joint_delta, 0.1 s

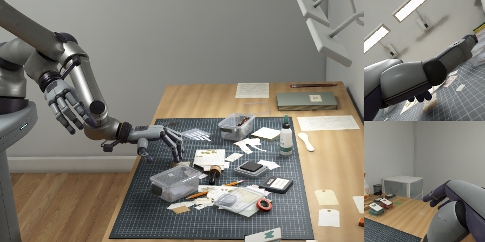R joints -12 31 107 69 -62 -17, 603 -299 970, 68 -9 -73, 28 -89 37, 106, tips 16 -12 136, 28 115 137, 5 116 138, -18 116 134. L joints -29 81 60 62 -55 -55, 724 -40 758, 56 14 -81, -79 -19 -58, 8, tips 126 -43 60, 24 -64 138, 6 -71 138, -15 -81 134. Camera 1325 -1566 1502, -32 88 -35, 94 33 -6

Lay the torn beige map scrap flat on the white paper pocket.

L504504491499505496501t500500501i500500500m500500500r500500500
